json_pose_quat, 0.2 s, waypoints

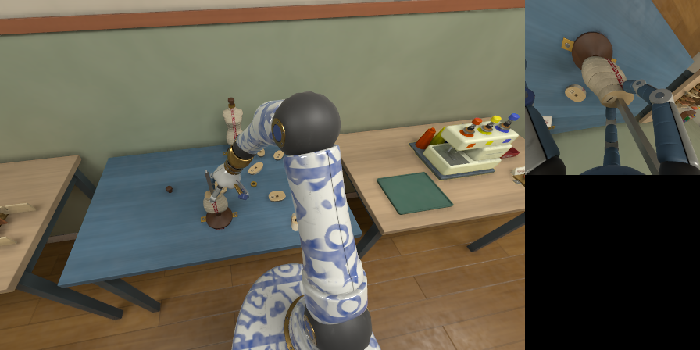R 503 229 162, 5 47 -88, -1 89 47, 95, tips 0 -111 127, 25 11 148, -25 12 149. Base. Camera 17 139 803, 65 -10 -76, -15 -99 0
{"arm": {"position": [0.503, 0.229, 0.162], "rotation": [0.023, 0.002, 0.971, 0.240], "gripper": 0.095, "thumb": [0.000, -0.111, 0.127], "index": [0.025, 0.011, 0.148], "middle": [-0.025, 0.012, 0.149]}, "base": [0.000, 0.000, 0.000]}

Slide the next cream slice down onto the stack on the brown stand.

{"arm": {"position": [0.503, 0.230, 0.158], "rotation": [0.024, 0.003, 0.972, 0.234], "gripper": 0.106, "index": [0.033, 0.017, 0.148], "middle": [-0.036, 0.018, 0.149]}, "base": [0.000, -0.001, 0.000]}
